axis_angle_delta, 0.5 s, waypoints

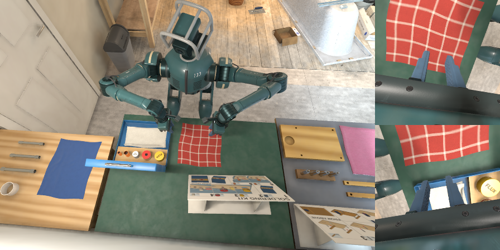R 422 -46 980, -2 25 -97, 100 7 -1, 30. L 414 169 985, 2 -27 -96, -100 -7 -1, 30. Base. Camera 848 110 1899, -44 -7 -89, -13 99 -1

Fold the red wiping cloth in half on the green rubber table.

right position: 0.2 6.1 0.2; rotation: 0.69 -0.39 0.61 0.6
left position: 0.3 6.6 0.2; rotation: 0.96 0.28 0.10 0.4
